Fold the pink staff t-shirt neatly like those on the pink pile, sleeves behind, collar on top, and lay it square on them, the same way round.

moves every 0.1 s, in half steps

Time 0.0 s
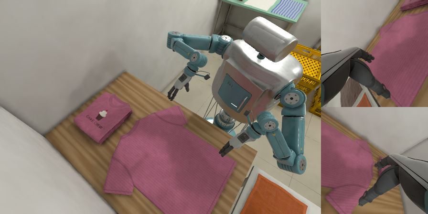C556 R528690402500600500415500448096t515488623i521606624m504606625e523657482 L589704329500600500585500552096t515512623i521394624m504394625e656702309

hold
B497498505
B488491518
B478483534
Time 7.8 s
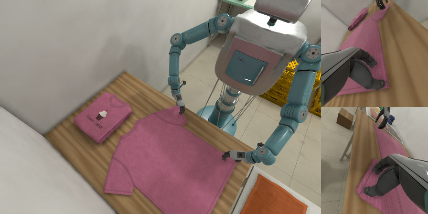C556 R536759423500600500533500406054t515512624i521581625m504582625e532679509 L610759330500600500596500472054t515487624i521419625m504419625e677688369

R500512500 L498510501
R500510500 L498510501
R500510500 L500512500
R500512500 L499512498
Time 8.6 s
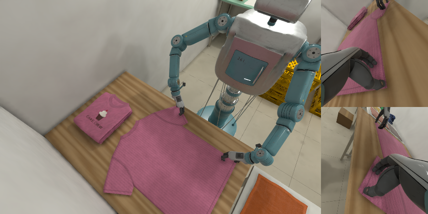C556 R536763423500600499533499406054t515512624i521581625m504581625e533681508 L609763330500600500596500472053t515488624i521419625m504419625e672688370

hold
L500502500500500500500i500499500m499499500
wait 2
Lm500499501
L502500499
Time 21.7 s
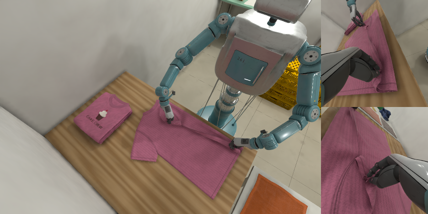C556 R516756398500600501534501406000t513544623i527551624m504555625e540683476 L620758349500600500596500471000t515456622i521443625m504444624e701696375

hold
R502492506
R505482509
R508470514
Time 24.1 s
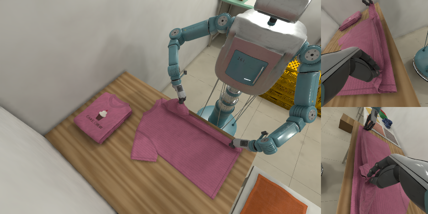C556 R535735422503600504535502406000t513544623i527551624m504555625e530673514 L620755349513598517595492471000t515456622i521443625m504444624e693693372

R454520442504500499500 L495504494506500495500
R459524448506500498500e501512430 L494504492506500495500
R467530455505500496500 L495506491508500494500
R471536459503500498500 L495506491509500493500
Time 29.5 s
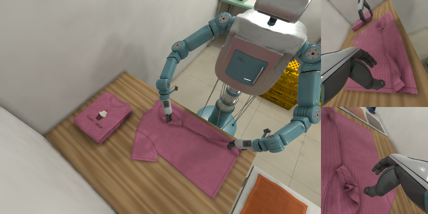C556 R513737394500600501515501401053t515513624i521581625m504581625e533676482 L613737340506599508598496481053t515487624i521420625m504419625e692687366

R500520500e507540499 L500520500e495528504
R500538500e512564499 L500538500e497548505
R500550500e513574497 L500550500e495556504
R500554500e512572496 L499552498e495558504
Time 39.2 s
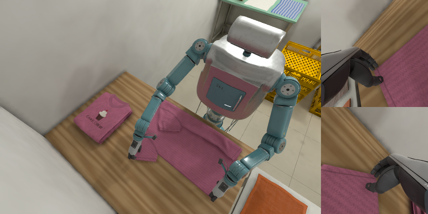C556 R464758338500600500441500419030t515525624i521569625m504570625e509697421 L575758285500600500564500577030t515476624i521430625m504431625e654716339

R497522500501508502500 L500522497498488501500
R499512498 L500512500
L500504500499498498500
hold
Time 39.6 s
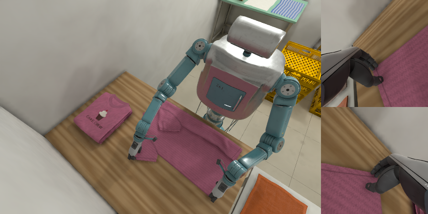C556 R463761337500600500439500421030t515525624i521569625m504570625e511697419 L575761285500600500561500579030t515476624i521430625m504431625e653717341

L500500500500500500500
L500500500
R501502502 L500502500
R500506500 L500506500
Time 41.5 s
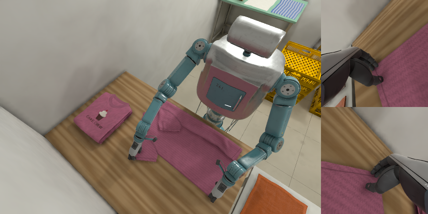C556 R463763338500600500439500421030t515525624i521569625m504569625e511697419 L575763285500600500561500579030t515476624i522431625m504431625e653717341

R500506500t499500500 L500506500
R500508500 L500508500i499500500
Rt500501500i500499500m500499500 Lm500501500
Rt500504500i500498500 L501508502t500496500i500503500
R501508502t501509498i500495499m500497499 Lt501487497i500508498m501504499
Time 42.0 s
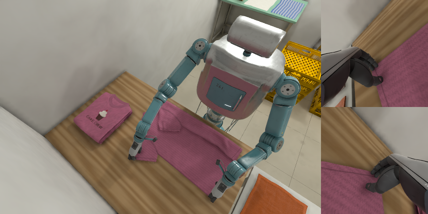C556 R463763337500600500439500421029t515525624i521569625m504569625e512697418 L575763285500600499561501579029t515475624i521431625m504431625e653717341

R502508503t501518495i500489497m500494498 L504508502t502477494i500514496m501507498
R502508506t502524492i500484495m500492497 L504508502t503474491i499516495m501509497
R502506506t502522492i499486496m500492498 L502506503i499512496m500508498
R502504503i499491497m500494499 L502504503i500509497m500505499
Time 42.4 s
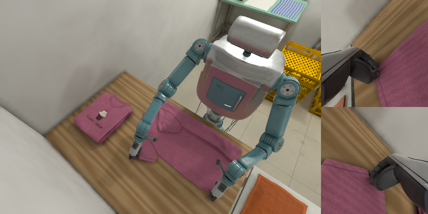C556 R464763338500600500439500421000t516545619i521557622m504561622e511698420 L576764285500600500561500579001t516457620i520443622m505440622e653718342

R502504503i499491497m500496499 L504506505t502488495i500510497m500505499
R502506503t502509497i500490497m500496500 Lt502487495
R504506505t502509497i500489497 L502506503t501486494i499512496m500506499
R504508505t502510496i500489496m500497500 L504508505t501485494m500506499
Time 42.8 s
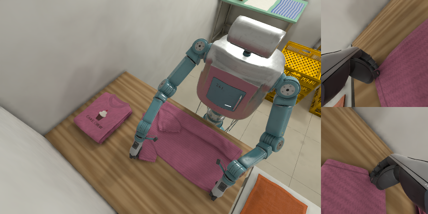C556 R464763339500600500439500421000t515547619i521555623m504556622e511699421 L576763286499600499561501579000t516457620i521443623m504441623e654718342

Rt502511495i499489496m500497499 Li499513496m500507499
R502508506t502511496 L505508503t502484493
Rt503514494i499487495m500497499 L505510503t502483493i500514495m500507498
R502510506 L507510505t502482492i500514494m500507497
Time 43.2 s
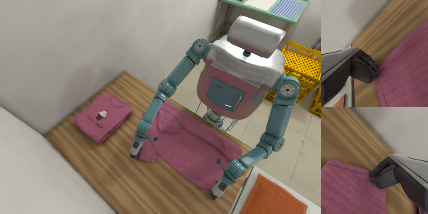C556 R465763339500600499439499421000t515547620i520555623m504553622e511700422 L576763286499600499561501579000t516458621i521443624m504443624e654718342

R502510506t503515493i500486495m500497500 Lt502481492i499515494
R502510506i500485494 L504510505m501508497
R502510506t503515493m501497499
Ri499485494m501496498 L504510502t502481491
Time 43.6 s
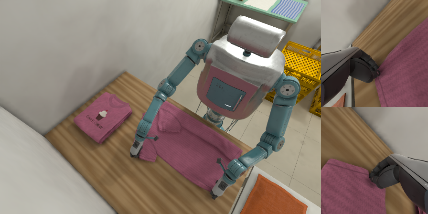C556 R465763339500600499439499421000t514549620i521554624m504553623e511700423 L576763287499600499561501579000t517457622i520443624m505443624e655718342

Li500516494
L504510502
R502508503t503515493m500495498 Lt502480491m500508497
Li498516493
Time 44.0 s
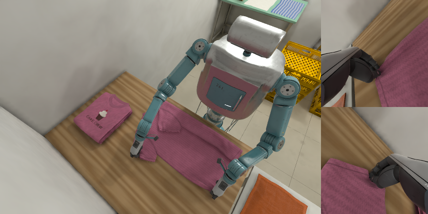C556 R465763340500600500439499421000t515549620i523552624m505552623e511700423 L577763287499600499561501579000t517458622i523444625m505443624e655718342

hold
Rm500495498 Lt501479490
Ri497486493
Rt504515492 Lm500508496
Ri496486494
hold
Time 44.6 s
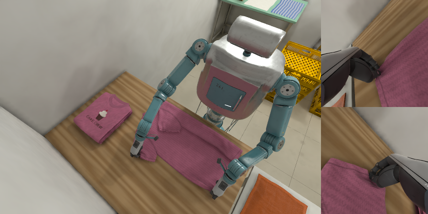C556 R465763340500600500439500421000t514551620i524550623m504552623e511700423 L577763287499600499561501579000t517458622i522444625m504444624e655718342

Rm501495498
R498508501t504515493
Ri498487494
R500502503 L502504503
R502488506m500494497 L504496505
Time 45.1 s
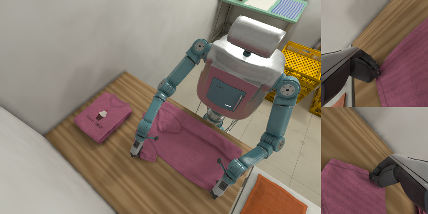C556 R466763340500600500439500421000t512550620i520551624m504553624e511701423 L577763287499600499561501579000t518458622i522444625m504445624e655718342

R502476506i500486493 L504488505
R502468506t506516492i500485493m501493497 L504482505502500499500
R505466506 L504478505
R504468505i496488494 L504478505502500499500
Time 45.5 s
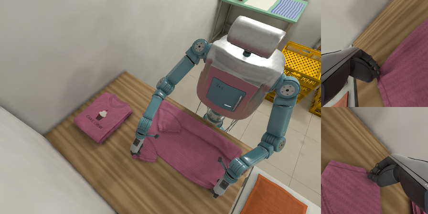C556 R466757341500600500439500421000t514552620i524548623m504552624e508701427 L578760288500600500561500579000t518458622i522444625m504446623e656718342

R502476503i496490495 L502484503
hold
L500500500
R500500500i496490495 L500500500
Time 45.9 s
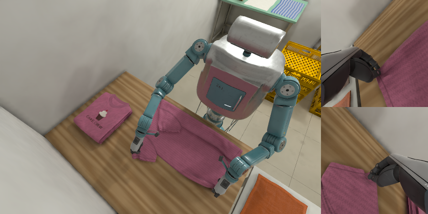C556 R466754342500600500439500421000t514552620i523548623m504553624e508701429 L578758288501600501561499579000t518458622i522444625m504446623e656718341

Rt503510495i497493496m500494497
Rt502505496i499496498m500498498
Rt501488501i501510502m500509501
Rt500470504i502523504m500518502
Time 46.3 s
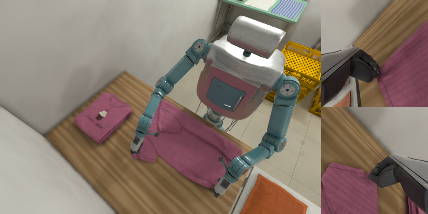C556 R467754342500600500439500421000t513551619i523550623m504554623e507701429 L578757288501600501561499579000t518458622i522444625m504446623e656718341

Rt499463505i502528504m499521503
Rt500472503i500522502m500515501
Rt501487500i498511499m500510499
Rt501496500m501505499
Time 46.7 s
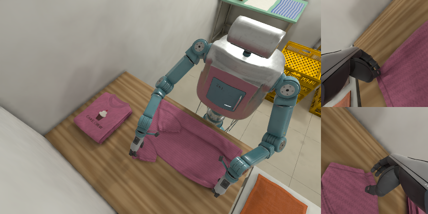C556 R466754342500600500439500421047t513516624i523578627m503576626e507701429 L578757288501600501561499579000t518458622i522444625m504446623e656718341

Rt501499500i499501499
hold
Ri500499500
Rt501501501i499499500
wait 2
R498508501
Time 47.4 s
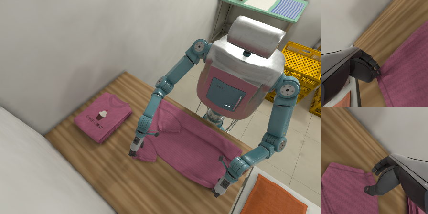C556 R466754342500600500439500421048t515515625i521578626m504579625e508701429 L578758288501600501561499579000t518458622i522444625m504446623e656718341

R498518501
R498522501
R497522502
R497522502
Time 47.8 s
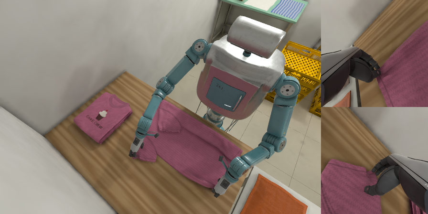C556 R466759342500600500439500421048t515516625i521578626m504579625e508702428 L578758288501600501561499579000t518458622i522444625m504446623e656718341

R498520501
R498512501
hold
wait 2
R500502500
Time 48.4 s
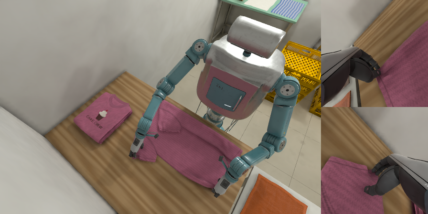C556 R466761342500600500439500421048t515516625i521578626m504579625e509702427 L578758288501600501561499579000t518458622i522444625m504446623e656718341

R500506500
R502508499
R502510499
R500510500
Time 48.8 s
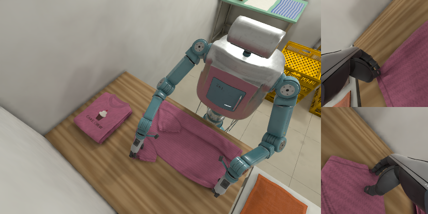C556 R466762342500600500439500421048t515516625i521578626m504579625e510702427 L578758288501600501561499579000t518458622i522444625m504446623e656718341

R498510501
R498508501
R500500500i500500499
hold
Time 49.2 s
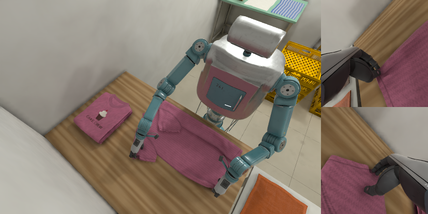C556 R466763342500600500439500421048t515515625i521578625m504578625e510702427 L578758288501600501561499579000t518458622i522444625m504446623e656718341

hold
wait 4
R498502501t501500499
R498504501
R500506500
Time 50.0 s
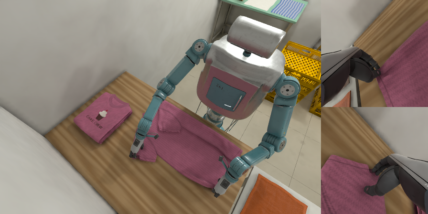C556 R466763342500600500439500421048t515515624i521578625m504578625e510702427 L578758288501600501561499579000t518458622i522444625m504446623e656718341

R500506500i500500501
hold
R501508502t500502501i500499501m500498501
Rt500505500i500497500m500499500
R502508503t500512499i500493499m500497499
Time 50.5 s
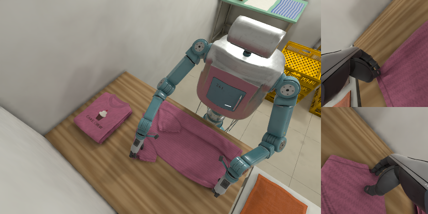C556 R466763342500600500439500421044t515517624i521576626m504577625e510702427 L578757288501600501561499579000t518458622i522444625m504446623e656718341

R504508505t501517497i500489498m500494499
R503508508t501515497i500490498
Rt501511498i500492499m500494500
R502506506t500507499i500495499m500495500
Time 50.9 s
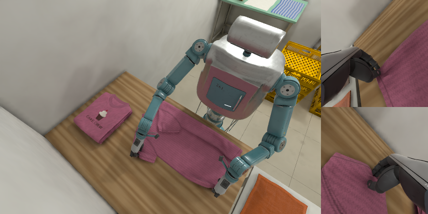C556 R466763343500600500439500421019t516533621i521565624m504570624e510703428 L578758288501600501561499579000t518458622i522444625m504446623e656718341

R504508505t500506500i500495500m500495500
R505508506i500496500m500496500
R505508506t500505499i500496500m500496500
R503508508t500504499i500496499m500496500
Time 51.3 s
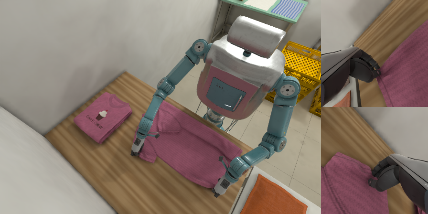C556 R467763344500600500439499421009t516539621i521560623m504564624e510704429 L578757288501600501561499579000t518458622i522444625m504446623e656718341

Rm500497500
R504508505t500503500i500497500m500497500
R505508506t500504499i500496500
R503508508t500505499m500498500
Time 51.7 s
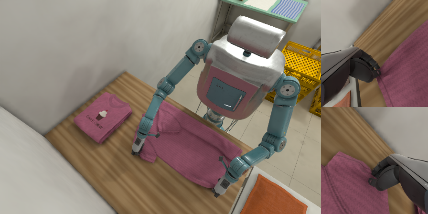C556 R467763344500600500439499421004t516541621i521558624m504561623e510704430 L578758288501600501561499579000t518458622i522444625m504446623e656718341

R503510508t500505499i499495499m500497500
R503510508t500505499
R503510508t500506498i500494498m500497499
R503510508m500497500
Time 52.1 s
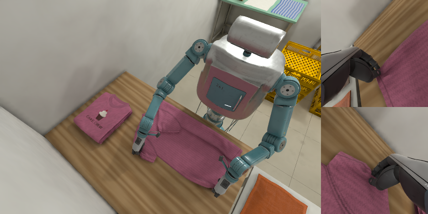C556 R468763345500600499439499421002t516541622i521557624m504559623e510705431 L578758288501600501561499579000t518458622i522444625m504446623e656718341

R503510508t501506498
R505510509
Rt501507498i499493498m500498499
R505510506
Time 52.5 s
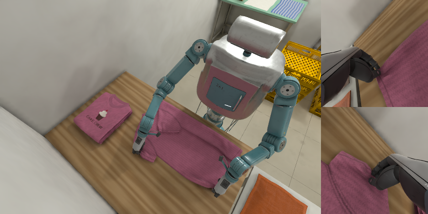C556 R468763346500600499439499421001t516541622i521557624m504558624e509705432 L578758288501600501561499579000t518458622i522444625m504446623e656718341

hold
R502510506m500498500
hold
Rt501508497m500497499
Ri500492498
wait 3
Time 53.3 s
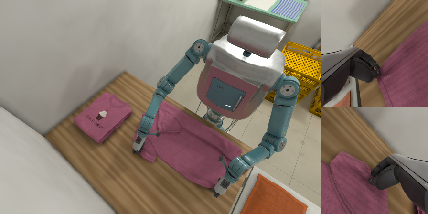C556 R468763346500600499439499421001t516541622i521557624m504557624e509706433 L578757288501600501561499579000t518458622i522444625m504446623e656718341

R502496503
R505492506
R505486506i499492497
R505480506m500497499
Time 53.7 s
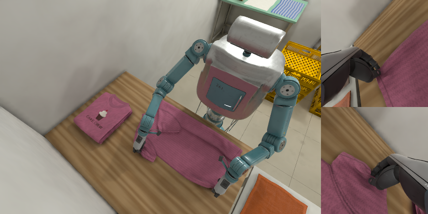C556 R469761347500600500439500421001t516541622i521557625m504557624e509706434 L578758288501600501561499579000t518458622i522444625m504446623e656718341

R504478505
R502478503
R502478503502500499500t501509497
R502480503
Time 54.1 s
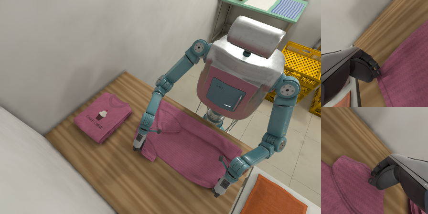C556 R470756348500600501439501421000t516541622i521557625m504556624e508705436 L578757288501600501561499579000t518458622i522444625m504446623e656718341

R501488502
hold
hold
hold
R502492503 L500498500
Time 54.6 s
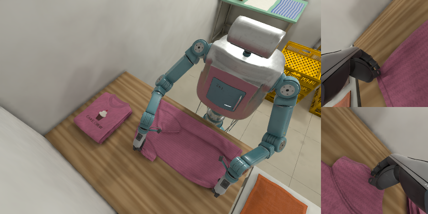C556 R470755348500600501439501421000t516541622i521557625m504556624e507705436 L578758288501600501561499579000t518458622i522444625m504446623e656718341

R505484506498500501500 L501494502498500501500
R509474511 L502490503497500502500
R512468516497500502500 L504490505497500502500
R516462520 L505488506497500502500
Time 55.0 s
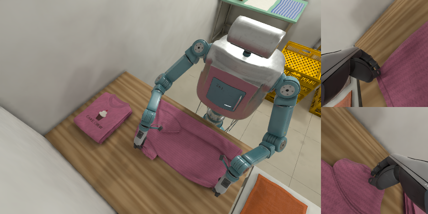C556 R472750350499600499439499421000t516541622i521557625m504556624e506706440 L579756289499600499561501579000t518457622i522444625m504446623e658718342

R518458524497500502500 L506486511495500504500
R519458528495500504500 L509484511495500504500
R522462531495500504500 L510486513494500505500
R525464532494500505500 L510484513492500506500
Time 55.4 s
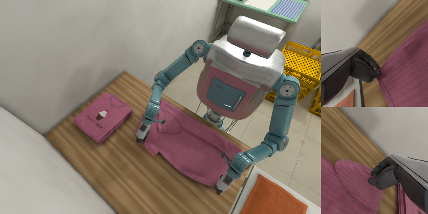C556 R476741356497600496439495421000t516541622i521557625m504556624e504706448 L580753291496600495561506579000t518457622i522444625m504447623e661719343

R526464533489500506500 L512484516491500507500
R528468536488500507500 L515484519489500509500
R529472541491500507500 L516486523489500509500
R530482542491500507500 L517490522488500507500
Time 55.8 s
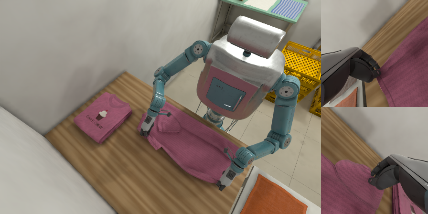C556 R482734363491599488440485422000t516541622i521557625m504556624e504708459 L583749295490599488560515578000t518457622i522444625m504447623e668721347

R530490542489500509500e504502560 L517496522489500509500
R533496543487500510500e509502564 L517500522487500510500
R534500544486500511500e515504565 L518500524486500511500i497517493
R534502544486500511500 L518502524486500511500
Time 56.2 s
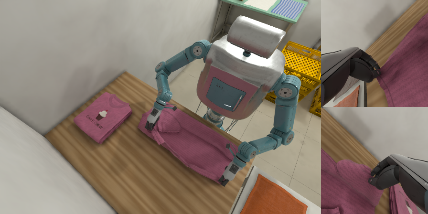C556 R488733372484596479441474424000t516541622i521557625m504556624e506708472 L586749299483596479559527576000t517457622i521443625m504447623e676722354

R533502545486500511500 L518502524486500511500
R533502545486500511500t501509497 L517502522485500510500t502479490
R533504543487500510500 L516502523486500511500m500505498
R532512541487500510500 L514506522487500510500
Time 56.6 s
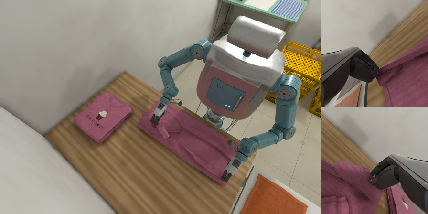C556 R495733381476592469444461427000t516541622i521557625m504556624e512709486 L590749304476592469556540573000t516457622i518443625m504447623e683724363

R529522541486500508500 L515508519487500510500m501505498
R529532541486500508500 L515512519487500510500m501505498
R530536538487500510500e553506552 L515514519487500510500i502518492
R527540535487500510500e559508546 L512516516487498510500
